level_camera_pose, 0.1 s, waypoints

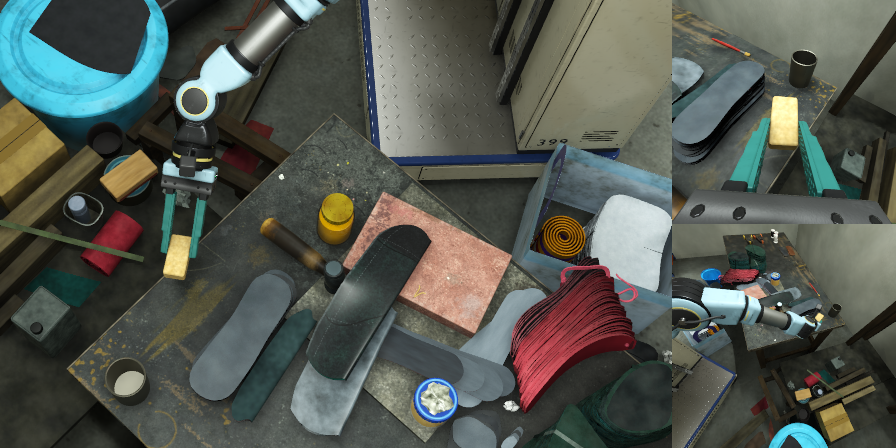R -161 1465 564, -14 60 -79, -99 -1 16, 34. Camera 1938, 6 92 38, 100 -6 0
R460866391486560421401499516034

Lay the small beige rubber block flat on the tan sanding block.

R462864408478561424404499527001
